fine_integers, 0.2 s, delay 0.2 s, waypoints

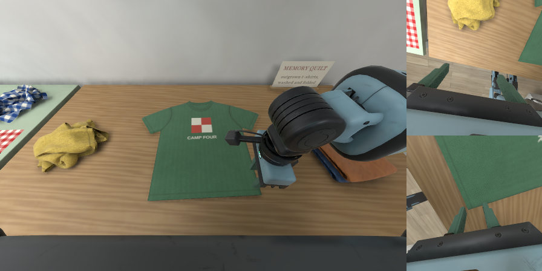R 352 -139 878, 0 0 -100, 100 -7 0, 38. L 304 426 1063, 0 0 -100, 0 -100 0, 110. Base. Head 0 52. Camera 214 0 1224, 62 0 -79, 0 -100 0
35207,-13887,87788,22956,21422,82,3764,30369,42575,106284,-31409,-4,-21,11000,0,0,0,13,9059

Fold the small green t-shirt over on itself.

34609,-15088,86188,21664,22671,55,3764,30369,42576,106276,-31404,-3,-15,11000,-28,6,-3,39,9057
